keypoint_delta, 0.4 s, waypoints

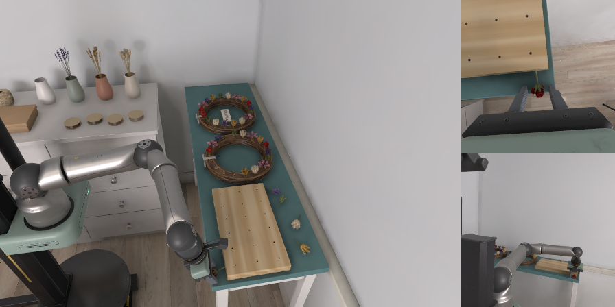R -35 909 466, 34 94 5, 16 0 -99, 43. Base. Camera 928, 2 67 74, 100 -2 0

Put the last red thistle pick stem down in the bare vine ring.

R500500500501500494499500505 B500500500
